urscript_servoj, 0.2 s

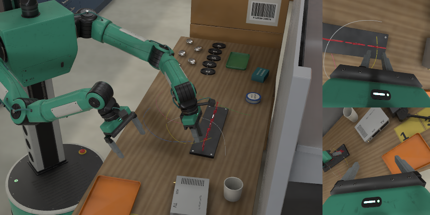R joints 75 -3 -32 52 -140 92 17, 828 6 1047, 34 31 -89, 29 -93 -22, 110. L joints 73 30 -64 60 -127 89 60, 810 333 908, 25 17 -95, 58 -81 1, 32. Torso joints 599. Camera 1825 -596 2005, -66 48 -57, 59 80 0
servoj([1.3034, -0.0516, -0.5535, 0.9035, -2.4437, 1.6023, 0.3026]) # right
rq_move(0) # right
servoj([1.2824, 0.5293, -1.1121, 1.0556, -2.2125, 1.5452, 1.0512]) # left
rq_move(181) # left
set_torso([0.599])

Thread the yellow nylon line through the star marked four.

servoj([1.2902, 0.5261, -1.1234, 1.0431, -2.2471, 1.5202, 1.0662]) # left
